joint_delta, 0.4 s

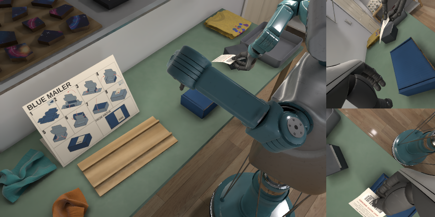R joints 96 47 -101 142 57 -90 -74, 405 -198 992, 87 -13 -47, -47 7 -88, 0, tips 16 42 123, 22 51 125, 6 52 125. L joints 124 15 -144 98 -45 8 149, 510 44 958, 13 5 -99, -32 95 0, 30, tips 15 -24 124, 21 -69 125, 4 -69 126. Torso joints 323. Base. Camera 36 785 1856, 39 -50 -77, -78 -63 1

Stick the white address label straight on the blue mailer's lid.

R502464510492506498500500t503527486i497483491m499489494 L499502502499500502499501t500500500i500500500m500500500 B500500500
